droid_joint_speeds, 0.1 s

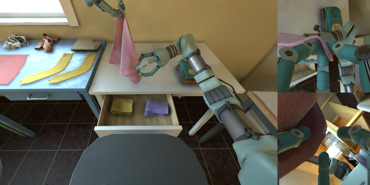R joints 64 18 -37 69 149 -110 -131, 543 -2 967, -29 89 -36, -90 -38 -22, 44, tips 0 -30 147, 26 15 146, -26 15 147. L joints 113 37 -77 90 128 -77 -155, 583 68 1186, 44 -63 -64, 37 -52 77, 2, tips 0 12 146, 5 -5 144, -6 -5 144. Torso joints 262. Base. Head 0 49. Camera 105 1 1294, 66 0 -75, 0 -100 0

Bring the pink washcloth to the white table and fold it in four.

[0.00, 0.00, 0.00, 0.00, 0.00, 0.00, 0.00, 0.69, 0.000, 0.000, 0.000, 0.000, 0.000, 0.000, 0.000, 0.000, 0.000, 0.00, 0.00, 0.00, 0.00, 0.00, 0.00, 0.00, 1.00, 0.000, 0.000, 0.000, 0.000, 0.000, 0.000, 0.000, 0.000, 0.000, 0.000, 0.000, 0.000, 0.00, 0.00, 0.00]
